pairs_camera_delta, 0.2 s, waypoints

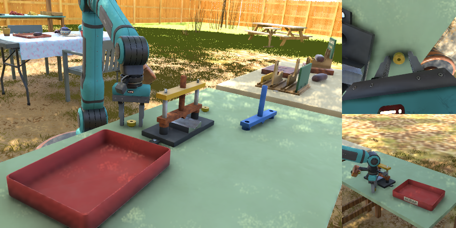R -126 26 944, -6 94 34, -100 -6 -1, 48. Base. Camera 372, 6 -94 -35

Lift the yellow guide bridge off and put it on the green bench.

position x=+0 y=-5 z=-2 rotation rx=+0.0 ry=+0.0 rz=-0.1
